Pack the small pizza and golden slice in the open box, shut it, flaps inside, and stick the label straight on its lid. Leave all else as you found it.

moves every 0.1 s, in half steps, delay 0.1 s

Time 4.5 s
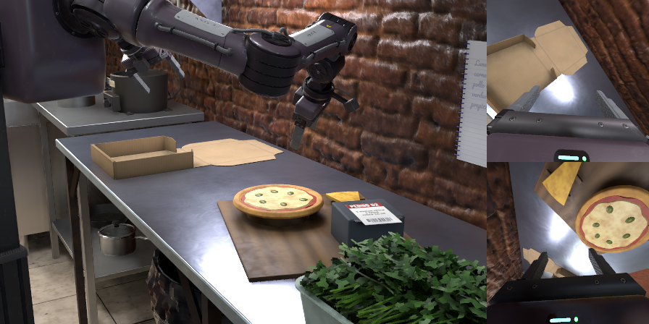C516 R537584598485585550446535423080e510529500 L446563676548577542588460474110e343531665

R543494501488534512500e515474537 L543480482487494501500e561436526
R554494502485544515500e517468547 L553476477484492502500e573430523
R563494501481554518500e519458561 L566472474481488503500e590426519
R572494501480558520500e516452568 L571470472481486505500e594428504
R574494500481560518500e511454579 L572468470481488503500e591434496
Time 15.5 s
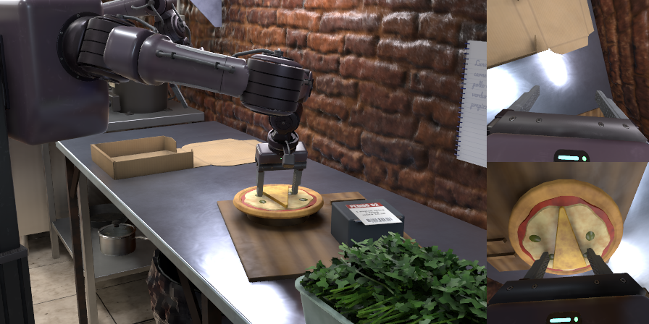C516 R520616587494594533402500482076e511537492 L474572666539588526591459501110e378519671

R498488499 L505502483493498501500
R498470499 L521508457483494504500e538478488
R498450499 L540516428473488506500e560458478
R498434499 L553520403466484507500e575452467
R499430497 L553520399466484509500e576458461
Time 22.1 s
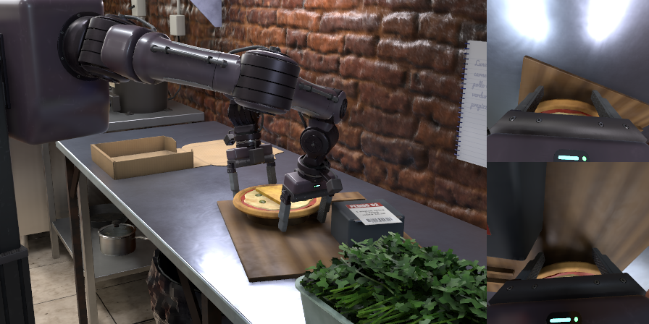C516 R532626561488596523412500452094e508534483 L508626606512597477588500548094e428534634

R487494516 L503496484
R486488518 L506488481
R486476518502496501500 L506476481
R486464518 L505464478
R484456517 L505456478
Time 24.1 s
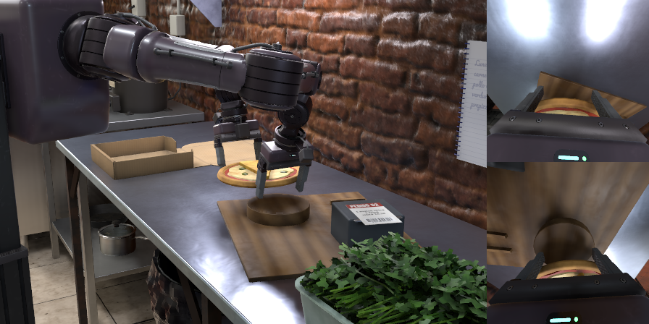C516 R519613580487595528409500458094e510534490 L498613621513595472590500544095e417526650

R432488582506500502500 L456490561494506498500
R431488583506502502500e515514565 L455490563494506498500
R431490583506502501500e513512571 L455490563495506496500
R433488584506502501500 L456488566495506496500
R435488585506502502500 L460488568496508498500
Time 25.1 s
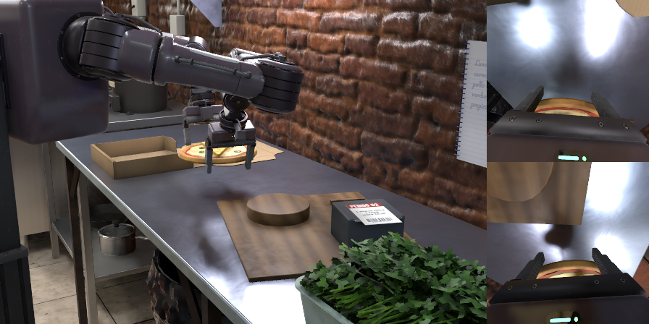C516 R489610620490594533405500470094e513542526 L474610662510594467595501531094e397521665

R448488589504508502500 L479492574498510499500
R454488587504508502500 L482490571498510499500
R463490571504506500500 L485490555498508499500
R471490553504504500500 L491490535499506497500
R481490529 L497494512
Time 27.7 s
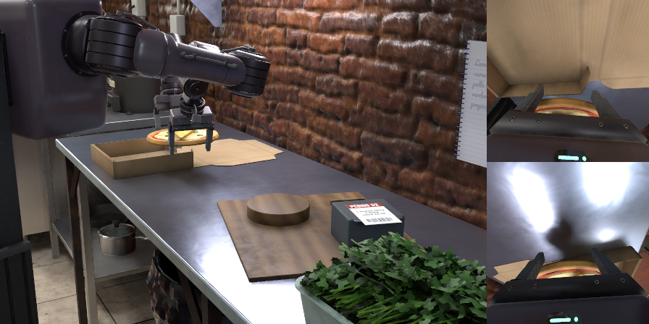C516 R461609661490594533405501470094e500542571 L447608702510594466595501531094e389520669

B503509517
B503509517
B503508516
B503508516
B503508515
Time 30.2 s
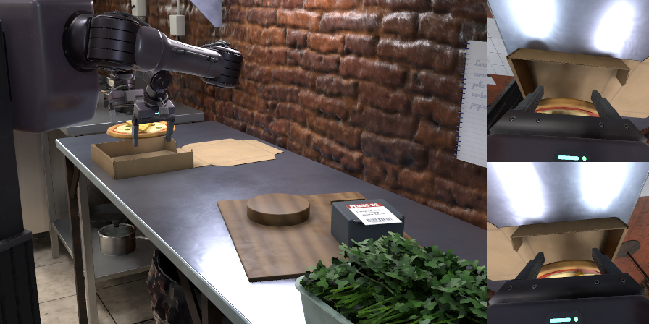C516 R431609685484594531412500452094e486542605 L410608723516594469588501548094e359520680

hold
hold
R497502503496498498500 L505504489506500502500
R495512507489498495500e470482533 L502514494513500506500
R494522508482500492500e456470546 L501526498518502508500
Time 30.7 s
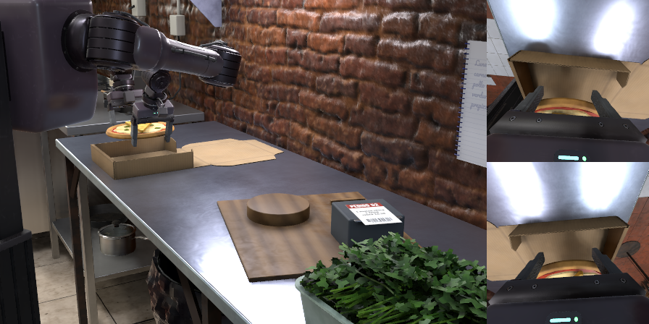C516 R431609686485594529412501452094e485542606 L409609723515594471587501549094e358520680

R492530508481500489500e445468552 L502534496520502509500
R493536506482498490500e447476542 L503540493518500508500
R497538503488498493500 L505542489514500508500
R497538503492500494500 L508542486510502507500
R497540503494500498500 L506542485507502503500
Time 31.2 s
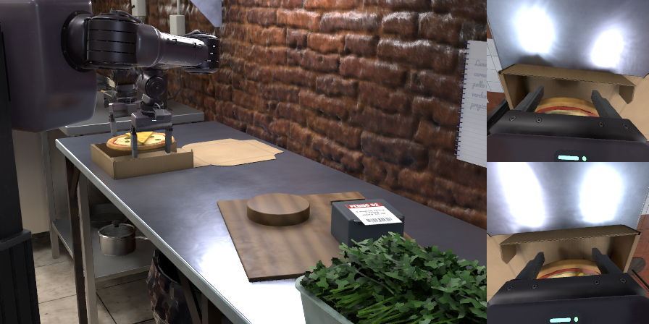C516 R430619687494599512412500452094e473536617 L408619725507599488587500549094e355522681

R495536502496500498500 L506540485504502502500
R495530502499500497500 L506532487504502502500
R496520500499498497500 L504522491
R499510497498498499500 L501512494502500501500
R501502492498498499500 L498504499504500502500
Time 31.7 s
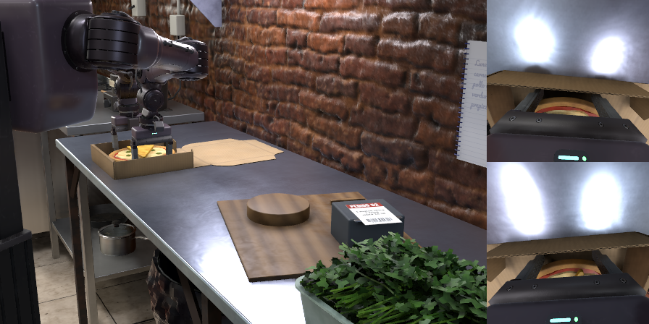C516 R431630686497600505412500452094e466540620 L409629725503600494588500548094e357527681

R506498485497500497500 L497498503506502502500
R507496483497500497500 L495496507506502502500
R507494483496500498500 L494494508505500504500
R506484485496500498500e498482506 L495484507
R506470487496500498500e499466506 L494470504504500502500
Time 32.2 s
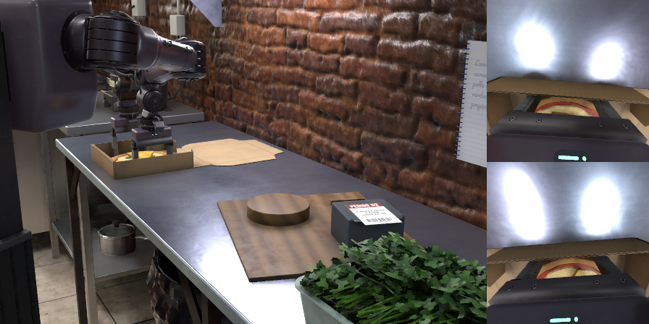C516 R432630684499600502412500452094e466540620 L407630728501600498588500548094e358527680

R503450493e501450507 L493450501
R501436494e504440506 L496434498
R500438496e500446504 L500438496
R502452494e498458504 L499450493
R503472497e496472505 L500472496
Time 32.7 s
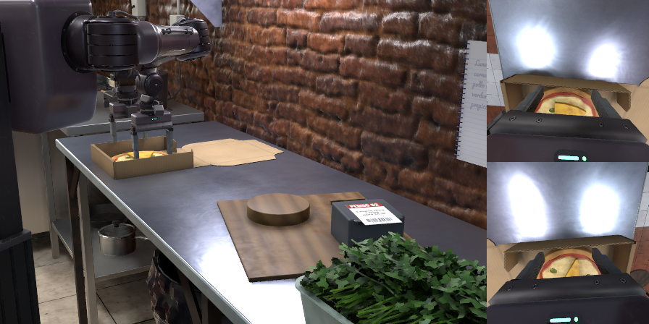C516 R432617682500600500412500452094e468527621 L407617729500600500588500548094e355519681

Re494492504 L500492496
hold
hold
hold
hold
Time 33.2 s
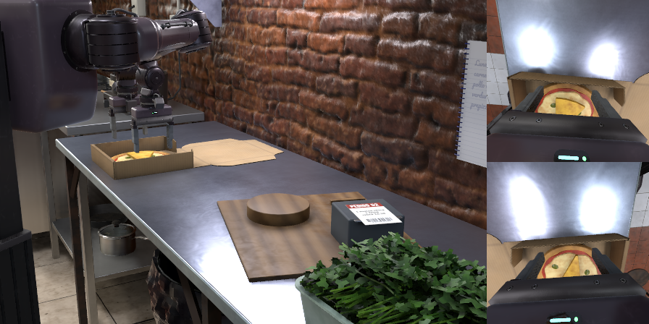C516 R433614683500600500412500452094e468523621 L407614729500600500588500548094e354517681

R501498494 L501496494
R501498492 L503498493
hold
L500498496
hold
hold
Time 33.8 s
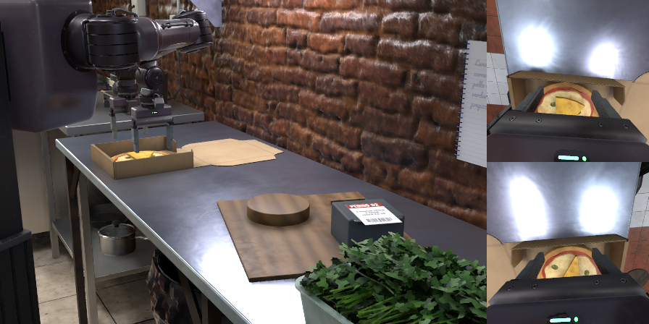C516 R433614682500600500412500452094e468523620 L407614729500600500588500548094e354517681

R513478499501482494462e489474504 L502484494504506500462
R530456502501464487500e481436505 L508468492509512500500
R542442503501450483500e480424500 L516454489511516500500
R553442503501440478500e481436498 L518448488513522501500
R557456505500436476500 L525452487517528501500
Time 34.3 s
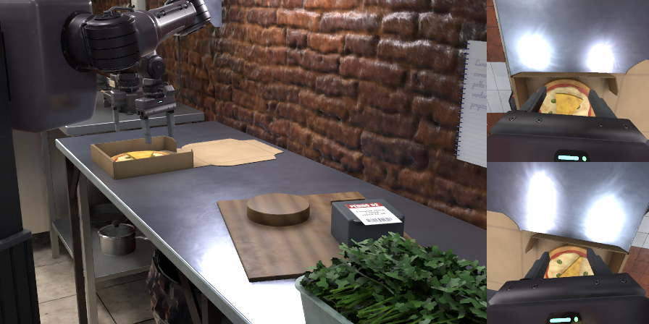C516 R440604683510600502431508428065e466512620 L409606728501600506592497539076e352513681

R556472507500436476500 L527466488520532500500
R555482509500434476500 L529476489522532499500
R555490509499434478500 L527484488522532499500
R554494511499434478500 L528488486522534501500
R552496510501436477500 L530492487520534500500
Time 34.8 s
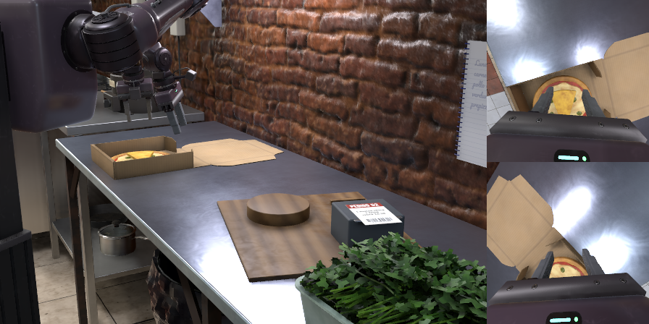C516 R455599687527595513489517402056e466501617 L417599725505597525599492508056e349505680

R552496510501436477500 L532494486520532500500
R551498509501434478500e531494479 L531494485522532499500
R550496511501434478500e549510473 L531496485522534499500e500502500
R550496511501434477500e559524469 L530496487520532500500e498510504
R548496510500434476500e564530463 L532496488520532500500e498512504
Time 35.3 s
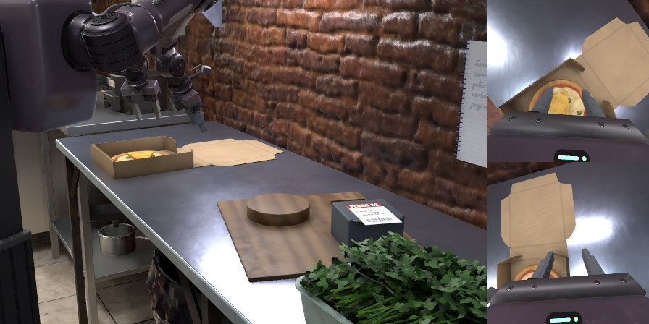C516 R469598690533588534552513415056e474498611 L425598722516590540597494475056e349502679

R546498509499436478500e561532459 L530496487520532498500e495518507
R540498509500446480500e546518465 L525496487518528499500e497514503
R528496506502458486500e530512472 L517496490513522499500e501506503
R513496501501476492500e517510486 L509498493507512499500
R504498500
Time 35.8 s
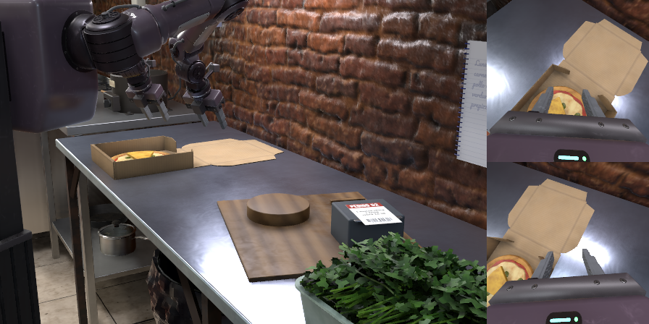C516 R480598693527583549587501450056e488502601 L432598720527583548587500451056e347504680

hold
hold
hold
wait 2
L498498499
R498498499
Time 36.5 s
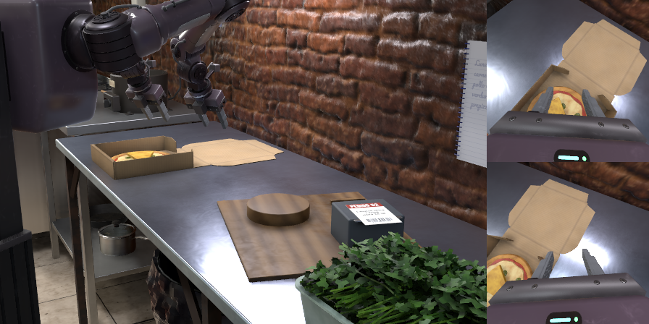C516 R480598693527583549587500451056e489503600 L433598720528583548587499451056e347504680

hold
hold
hold
L499498497502500501500 B500502499
B501508494
B503516487
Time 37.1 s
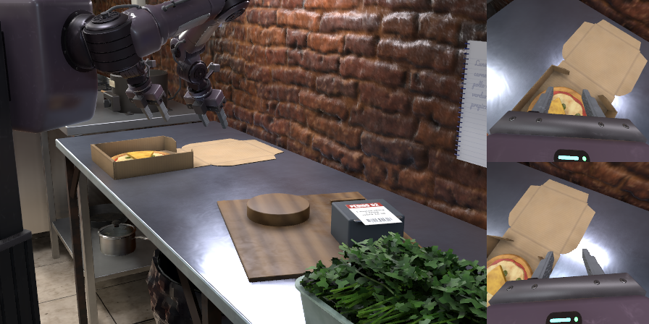C516 R480598694527583549587500451056e489503600 L433598720528583549587500451056e347504680

B505525479
B507534473
B509541467
B510547462
B511552458
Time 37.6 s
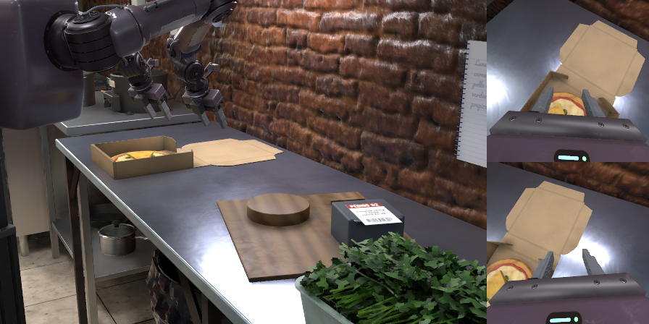C516 R479598694531583547583501444056e480503601 L434598725531583547583500444056e346504692

B513556454
B514559451
R498500499 B514561449
B514563449
B514563449
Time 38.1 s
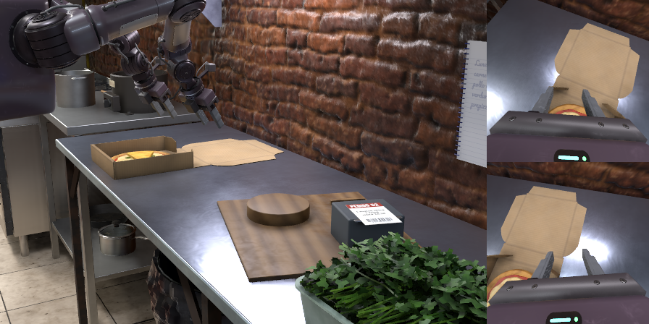C516 R477598697539583540571500430056e462503604 L439598734539583540571500430056e346504718

B514561450
B514558452
B513554455
B511550459
B509544464
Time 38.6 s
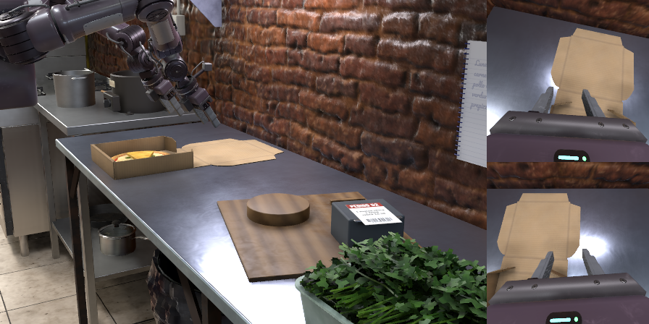C516 R476598700546583532557500418056e444503611 L445598744546583532557500418056e351504745

B507537469
B506530475
B504522482
B503514489
hold
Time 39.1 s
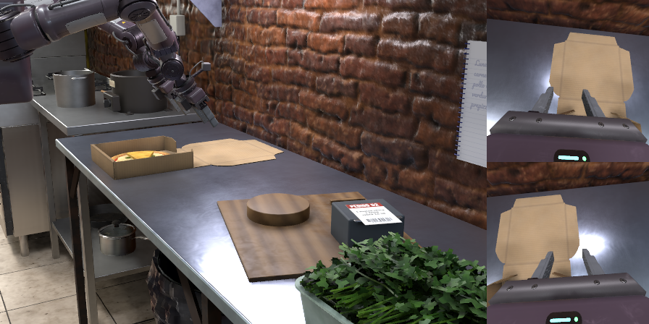C516 R475598701549583527548500412056e434503617 L450598749549583527547500412056e357504760

hold
hold
hold
hold
hold
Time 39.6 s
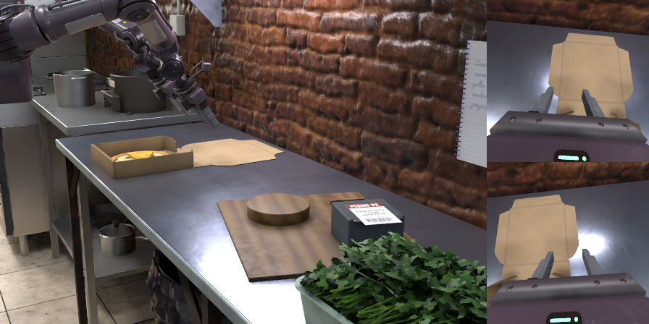C516 R476598701549583527547501412056e433503617 L451597748550583526547500412056e357504761

hold
hold
hold
R494516498 L496506498
R491536500 L496516500
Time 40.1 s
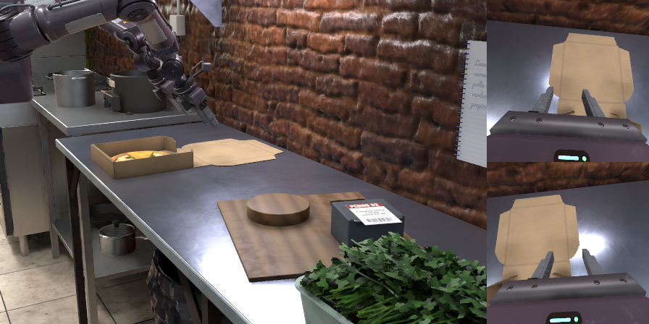C516 R476598701549583527547500412056e433503617 L450598749550583526547500412056e357504761

R489556504e510548513 L493526501
R489566504e510558511 L493530501
R488572503 L493530501
R486568503 L493530501
R477558499 L491530500
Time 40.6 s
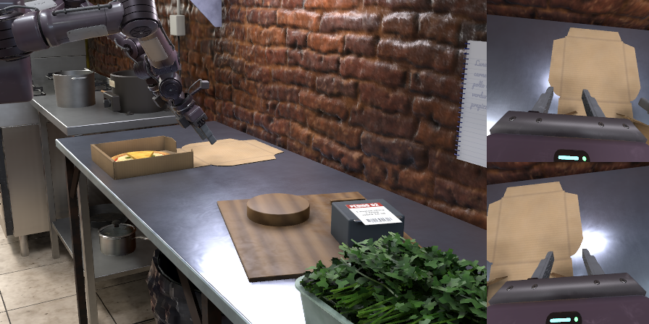C516 R474613702549583526547500412056e435514620 L449605749549583526547500412056e358508762

R470546494e502538505 L491530500e506530502
R460526487e505534489 L491530500e501538507
R456508481e504518482 L493532501e502536505
R453498477 L493530501
R453500477 L493530501500498500500
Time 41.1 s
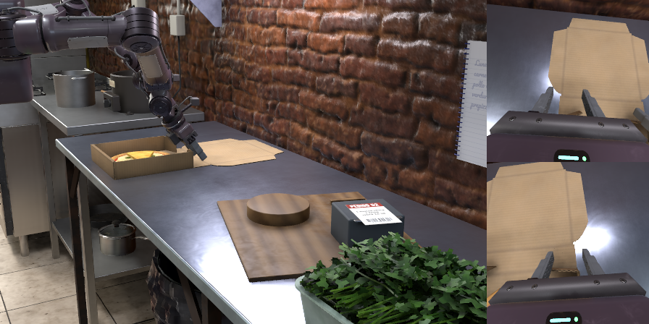C516 R465624700549583527547501412056e436522619 L448614750549583526547500412056e358515763

R460498476 L491532500
R467498475 L494530499
R477498477 L494526499
R486500483 L494518499
R491500490 L496510498
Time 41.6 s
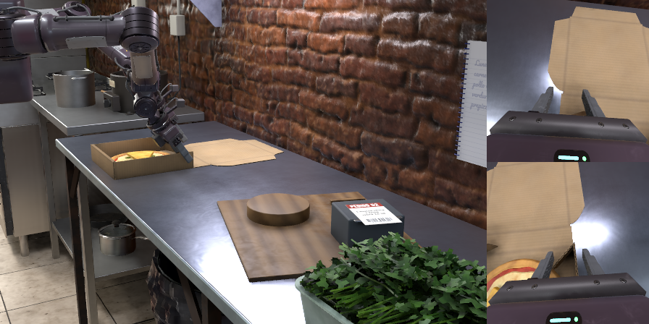C516 R456624694549583527547500412056e437521615 L446622751549583527548500412056e359520763

hold
R499498497
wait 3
R500498500
R501498498
hold
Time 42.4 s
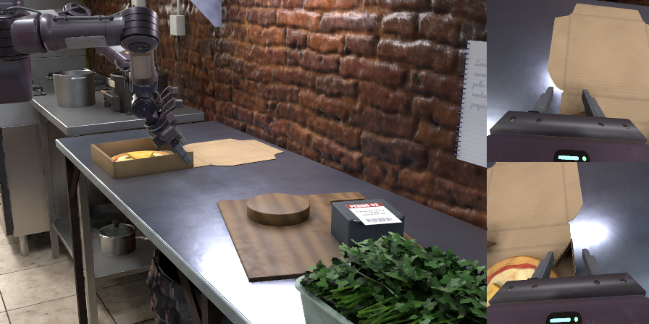C516 R455624693549583527547500412056e437521614 L446624751549583527548500412056e359521763

hold
hold
R497498497500500500493
R496498494
R493498491
R491498490
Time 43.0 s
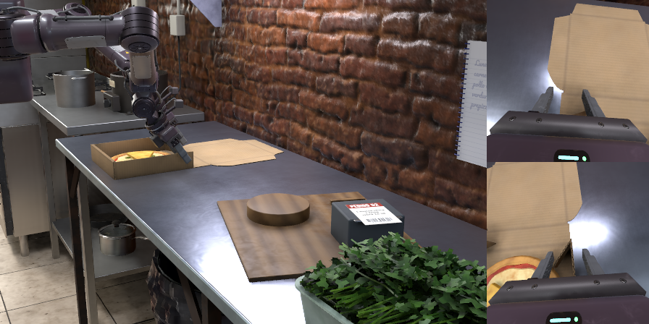C516 R455624692549583527547500412056e437521613 L446624751549583527548500412056e359521763

R493500491500498500493
R495500491 L494498498
R496498494498500499493 L486498492e498510506
R497498497 L478498486e488518512
R498498499500500500493 L467498481
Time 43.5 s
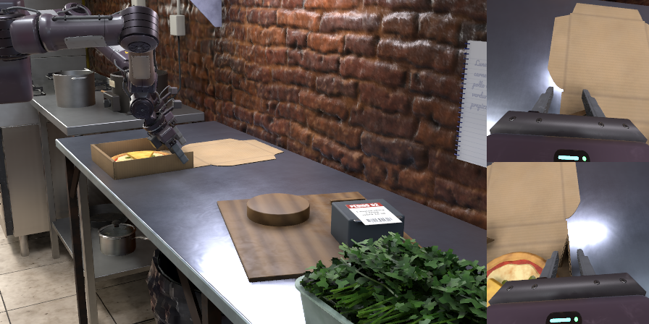C516 R454624690549583527548500412035e437521612 L445624750549583527548500412056e358521764

L458498475
R498498499500500500493 L457500473
L457500473
R498500499500500500493 L459500480
L462500488
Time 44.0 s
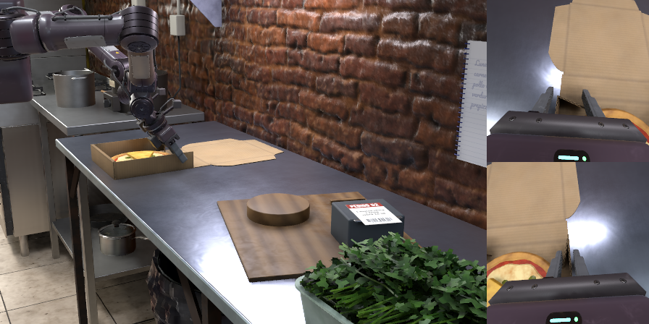C516 R454624690549583526548500412021e437521612 L435624743549583527548500412056e354522767

R499498497500500500495 L470500494
L477498499
R499498497501500498497 L487498501
hold
R498498499500500500497
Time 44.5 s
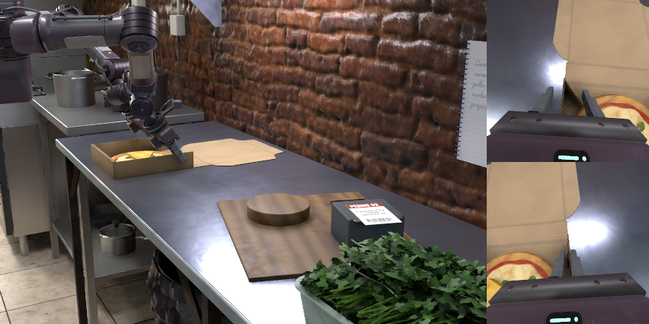C516 R454624690549583527548500412010e437521612 L428624742549583527548500412056e351522770

R498498499500500500497
R498498499500500500514 L498498499500500500493
L496498498
L492498499
L488498502500500500493
L487498501500500500493
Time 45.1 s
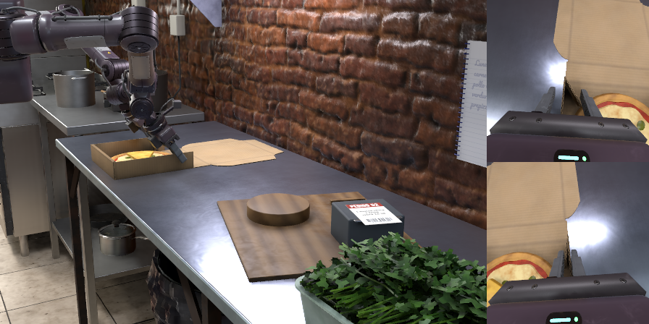C516 R454624690549583527547500412021e437521612 L427624742549583527548500412045e350522770

L487498499500500500493
R497498497 L490500498500500500493
R488498493 L494500499500500500493
R480498487 L496498500500500500493
R471500481 L498498499500500500493
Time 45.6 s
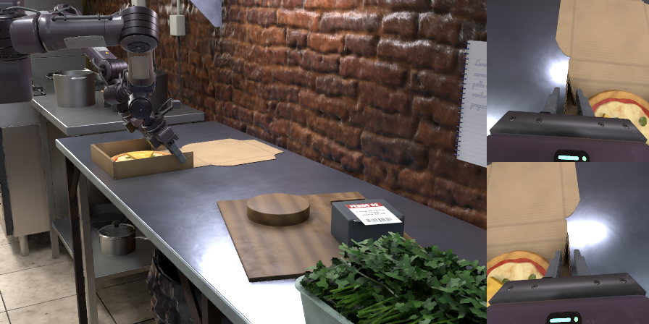C516 R452624689549583527547500412024e437521612 L425624742549583526548500412028e349522771

R468500479 L498498499501500498493
R469498480e500494500 L498498499501500498493
R478498486e501496503 L498498499500500500493
R488498493 L498498499500500500493
L500498500500500500495
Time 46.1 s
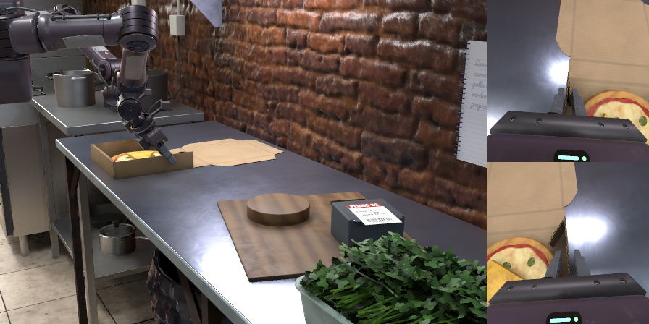C516 R446624685549583527548500412024e437520610 L425624742549583527548500412011e349522771

L498500499500500500496
hold
L498500499502500501497
L498500499502500501497
R496500500 L498500499500500500497
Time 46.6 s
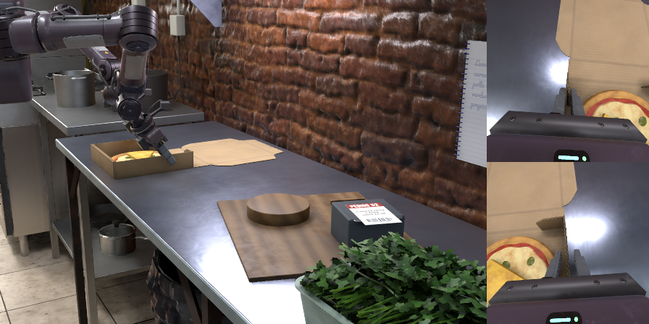C516 R446624685549583527547500412024e437521610 L425624742549583527548500412010e349522771

L498500499500500500497
L498500499500502500497
L498500499500502500497
L498500499502500501497
L498500499502500501497
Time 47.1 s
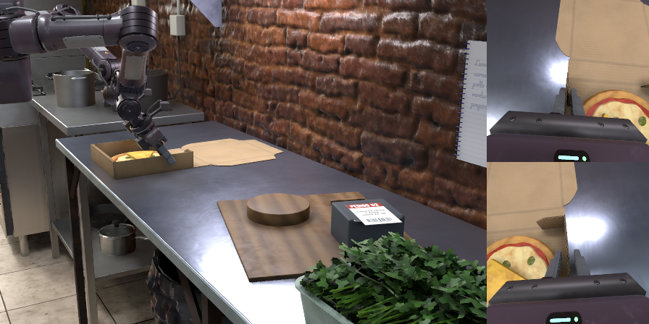C516 R445624685549583527547500412024e437521610 L425624742549583526548500412010e348522771

hold
L498500499500500500497
L498500499500500500497
hold
L498500499500502500497
R498498499500500500493 L498500499500502500540
L498500499502500501540
L498500499502500501540
